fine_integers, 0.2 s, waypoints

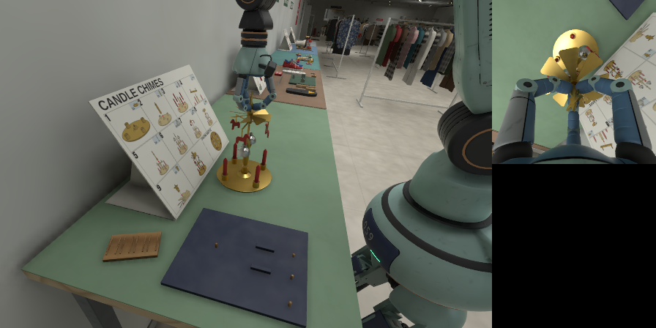R 406 -190 213, -4 4 -100, 99 -14 -5, 6, tips 0 -11 131, 10 6 131, -9 4 130. Base. Camera 440 390 423, -5 -84 -55, -100 1 8
40598,-19036,21260,-23303,-20218,152,589,0,-1093,13083,1024,589,13077,-913,432,13026,0,0,0

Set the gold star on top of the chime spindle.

40598,-19036,21160,-23302,-20218,153,0,0,-40,12292,-513,-385,11800,334,-106,12151,-10,-8,0
